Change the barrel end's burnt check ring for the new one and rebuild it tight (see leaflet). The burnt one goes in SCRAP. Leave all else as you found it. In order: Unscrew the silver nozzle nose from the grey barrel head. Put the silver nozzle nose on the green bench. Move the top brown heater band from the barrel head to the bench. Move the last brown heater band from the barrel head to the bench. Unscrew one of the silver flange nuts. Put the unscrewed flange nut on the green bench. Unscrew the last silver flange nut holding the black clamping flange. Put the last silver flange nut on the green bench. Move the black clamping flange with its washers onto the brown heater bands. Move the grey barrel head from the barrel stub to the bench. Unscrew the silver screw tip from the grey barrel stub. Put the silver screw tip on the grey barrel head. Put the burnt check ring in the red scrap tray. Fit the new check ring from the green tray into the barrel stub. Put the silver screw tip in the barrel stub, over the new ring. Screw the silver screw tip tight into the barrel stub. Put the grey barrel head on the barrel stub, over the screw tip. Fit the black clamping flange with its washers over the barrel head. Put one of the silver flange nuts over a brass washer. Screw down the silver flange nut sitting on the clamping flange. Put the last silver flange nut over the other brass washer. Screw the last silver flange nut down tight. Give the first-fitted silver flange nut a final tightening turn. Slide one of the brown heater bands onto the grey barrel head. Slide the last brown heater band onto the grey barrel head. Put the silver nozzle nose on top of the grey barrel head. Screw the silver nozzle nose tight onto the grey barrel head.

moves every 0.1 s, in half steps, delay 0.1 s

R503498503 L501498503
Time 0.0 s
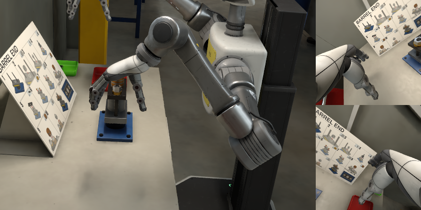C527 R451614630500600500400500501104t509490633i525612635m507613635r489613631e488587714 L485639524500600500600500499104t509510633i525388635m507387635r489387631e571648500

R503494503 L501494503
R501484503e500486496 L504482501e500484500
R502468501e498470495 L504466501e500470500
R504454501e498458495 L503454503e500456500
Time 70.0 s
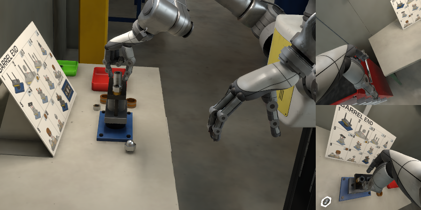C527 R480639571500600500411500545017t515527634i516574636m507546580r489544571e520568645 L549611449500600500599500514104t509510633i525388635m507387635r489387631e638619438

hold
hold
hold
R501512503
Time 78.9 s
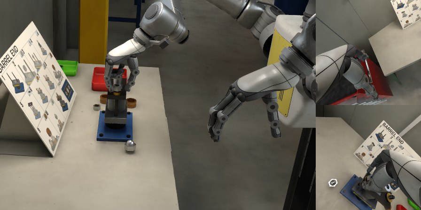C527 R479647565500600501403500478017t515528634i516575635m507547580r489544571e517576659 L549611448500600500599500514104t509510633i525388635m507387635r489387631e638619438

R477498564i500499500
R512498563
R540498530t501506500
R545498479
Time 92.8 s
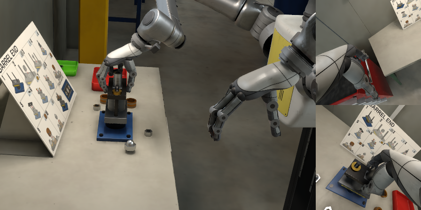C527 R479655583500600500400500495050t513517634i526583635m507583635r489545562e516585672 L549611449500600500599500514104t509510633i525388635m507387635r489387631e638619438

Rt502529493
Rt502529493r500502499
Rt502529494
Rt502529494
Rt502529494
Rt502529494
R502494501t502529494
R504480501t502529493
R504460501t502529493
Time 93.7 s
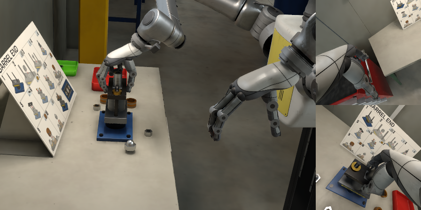C527 R479655582500600500400500495050t513517634i526583635m507583635r489547560e516584672 L549611449500600500599500514104t509510633i525388635m507387635r489387631e638619438

R502442501t502530493
R502430501t502529493e514460497
R504430501t502529493e515460495
R504436506500498500500t502529493e514468501
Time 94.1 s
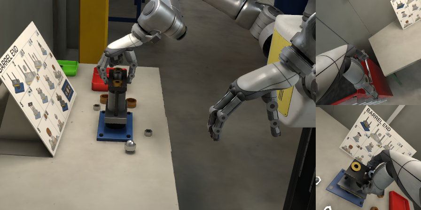C527 R479644582500600500400500495050t513517634i526583636m507583635r489547560e519577672 L549611449500600500599500514104t509510633i525388635m507387635r489387631e638619438

R501448524500488500500t502529494i498485497e519480529
R499458547500476500500t502529494e524490559
R502472567500466500500t502529493e530504583
R502482578500462500500t502529493e537512594
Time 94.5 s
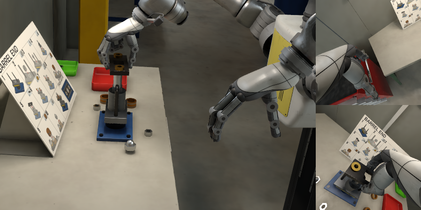C527 R479635588500600500401500483050t513517634i526583635m507583635r489547560e524575684 L549611449500600500599500514104t509510633i525388635m507387635r489387631e638619438

R501496580500460500500t502530493e539520592
R500506577500460500500t502530493e541522587
R501520575500460500500t502530493e542526581
R502530572498460499500t502529493e540528569
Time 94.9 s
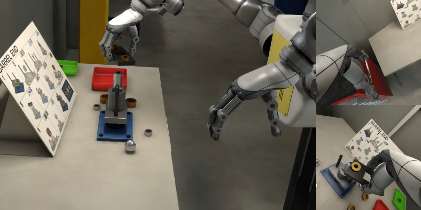C527 R479636604499600500411500455050t513517634i526583635m507583635r489547560e533579703 L549611449500600500599500514104t509510633i525388635m507387635r489387631e638619438

R501542565498462499500t502529493e534528556
R502550556500462500500t502529493
R501558548500460500500t502530493
R501562541500460500500t502529493
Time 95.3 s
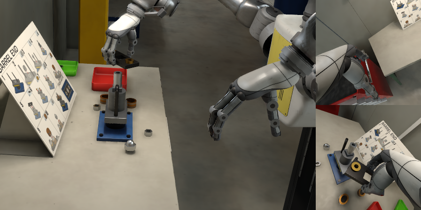C527 R479646617499600500428500431050t513517634i526583635m507583635r489547560e540586714 L549611449500600500599500514104t509510633i525388635m507387635r489387631e638619438

R501566535500462500500t502529493
R502570527500462500500t502530493
R501572520500460500500t502530494
R501570513500460500500t502529493e480530490
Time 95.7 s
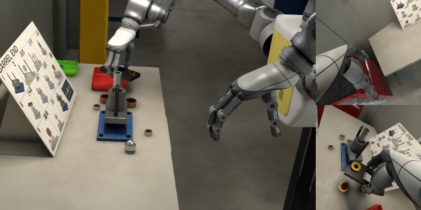C527 R479662624500600500450500413050t513517634i526583635m507583635r489547560e539593716 L549611449500600500599500514104t509510633i525388635m507387635r489387631e638619438

R503566510500462500500t502530493e477530487
R504560506500466500500t502530493e474534484
R503544503500476500500t502530493e481528488
R501524503500486500500t502529493
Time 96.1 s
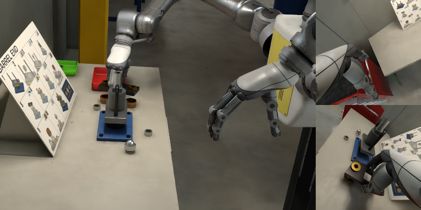C527 R479677625500600500475500403050t513517634i526583635m507583635r489547560e535599714 L549611449500600500599500514104t509510633i525388635m507387635r489387631e638619438

R502506501t502529493
R504496500502498501500t502530493
Rt502530493
Rt502530493
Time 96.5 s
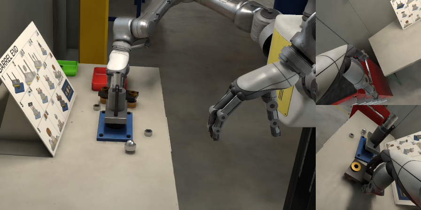C527 R479680625500600500479500402050t513517634i526583635m507583635r489547560e535600714 L549611449500600500599500514104t509510633i525388635m507387635r489387631e638619438

R501496503t502529493
R501504503t502529493
R502512501t502529493
R502508501t502530493
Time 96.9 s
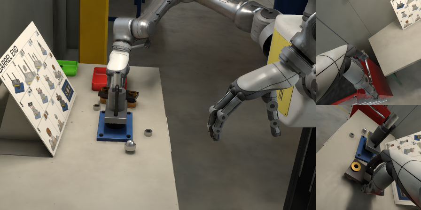C527 R478681625500600500479500402050t513517634i526583635m507583635r489547560e534601714 L549611449500600500599500514104t509510633i525388635m507387635r489387631e638619438

R501506503t501522496i499489498m499488497
Rt500508499i500496499m500496499
R504498501t500499500i500501500m500501500
hold
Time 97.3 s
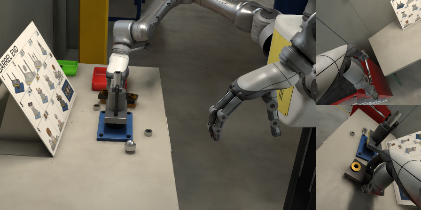C527 R478683625500600500479500402052t513515634i526584635m507584636r489547560e534602714 L549611449500600500599500514104t509510633i525388635m507387635r489387631e638619438

Ri500501500m500501500
Rt500500499i500501500m500501500
Rt500498500i500503500m500503500
Rt499494500i500506500m500506500r500499503
Rt499494500i500507500m500507500r500499506
Rt500497500i500504500m500504500
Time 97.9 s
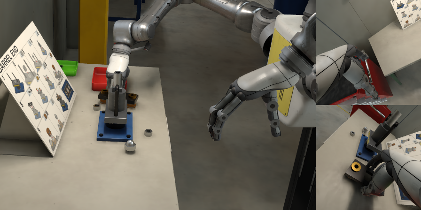C527 R478682625500600500479500402064t512509634i526590635m507590636r489546563e534602714 L549611449500600500599500514104t509510633i525388635m507387635r489387631e638619438

Rr500499506
Rt500501500r500498505
Rt500501500r500498504
hold
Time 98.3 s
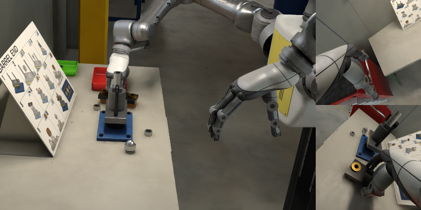C527 R478682625500600500479500402066t512509634i526591635m507592636r489544570e534602714 L549611449500600500599500514104t509510633i525388635m507387635r489387631e638619438

Rr500500501
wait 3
R501474503
R502448501500502500500t500502500
R503424499499514502500i500499500m500499500
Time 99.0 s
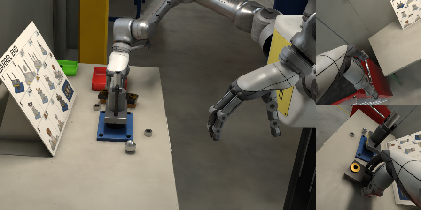C527 R478678625500600500478500402066t512510634i526591635m507592636r489544571e535600714 L549611449500600500599500514104t509510633i525388635m507387635r489387631e638619438

R502412494500528500500e519450505
R503406486500538500500e519444501
R503406475500540500500e511452494
R503410465500540500500e503458486
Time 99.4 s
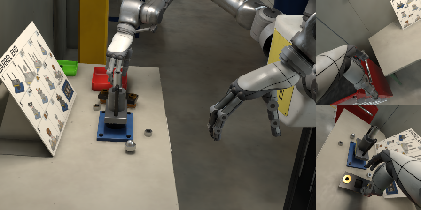C527 R479659622500600501455500411063t512511634i526591635m507591636r489544571e539589715 L550611449500600500599500514104t509510633i525388635m507387635r489387631e638619438

R501412453498540499500e492462476
R502420441498538499500e482462463
R503430431499538502500
R504442422499540502500
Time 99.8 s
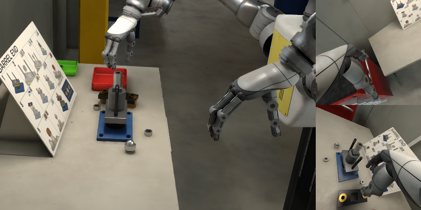C527 R479642610500600500432500427063t512511634i526591635m507591636r489544571e536581708 L549611449500600500599500514104t509510633i525388635m507387635r489387631e638619438

R505450416500540500500
R505462410500540500500
R503474409499538502500e457470402
R502486423499532502500
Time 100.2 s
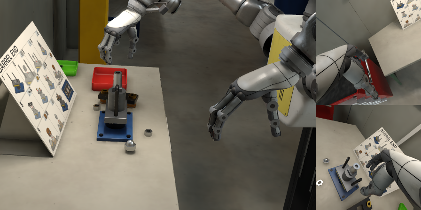C527 R479634591500600500413500450063t512511634i526591635m507591636r489544571e527575690 L549611449500600500599500514104t509510633i525388635m507387635r489387631e638619438

R504496441499524502500
R503502469499514502500
R504502491500506500500
R502500501
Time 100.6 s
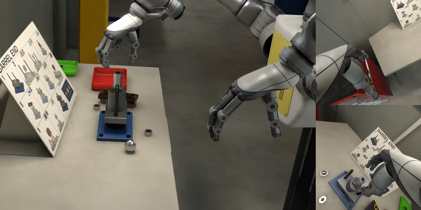C527 R479634582500600500408500461063t512511634i526591635m507591636r489544571e524573680 L549611449500600500599500514104t509510633i525388635m507387635r489387631e638619438

hold
hold
R501514503
R501530503
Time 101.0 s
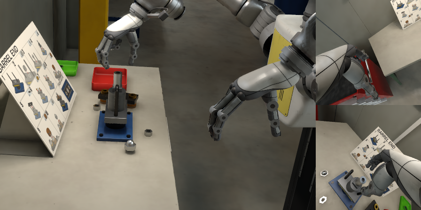C527 R479635582500600500408500461063t512511634i526591635m507591636r489544571e523573680 L549611449500600500599500514104t509510633i525388635m507387635r489387631e638619438

R501550503
R501564503
R503572503e482540497
R503572503e482540495
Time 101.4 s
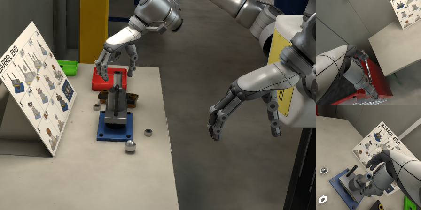C527 R479648582500600501408500461063t512511634i526591635m507591636r489544571e520581680 L549611449500600500599500514104t509510633i525388635m507387635r489387631e638619438

R502562501e482542495
R501548503e486534497
R501528503
Rt500502500i500498500m500498500
